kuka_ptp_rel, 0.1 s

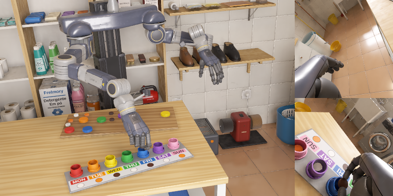R joints 27 89 -97 47 81 -49 21, 729 -222 38, 0 -1 -100, 100 7 0, 9, tips 17 29 107, 18 61 109, 7 45 63, -10 43 56, -22 41 51. L joints 71 75 -70 116 61 -85 37, 463 279 112, 0 0 -100, -100 1 0, 96, tips 15 12 123, 21 -106 124, 4 -106 125, -13 -107 122, -28 -104 102. Torso joints 541. Base. Camera 1666 -649 691, -82 41 -40, 47 88 -7

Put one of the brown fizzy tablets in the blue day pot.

R: PTP_REL {A1 -0.17, A2 -0.06, A3 0.00, A4 -0.16, A5 -0.04, A6 0.03, A7 0.03}
R: GRIP(10.4)
R: SET_thumb({thumb_x -1.0, thumb_y -2.0, thumb_z 0.0})
R: SET_index({index_x 0.1, index_y 3.0, index_z 0.1})
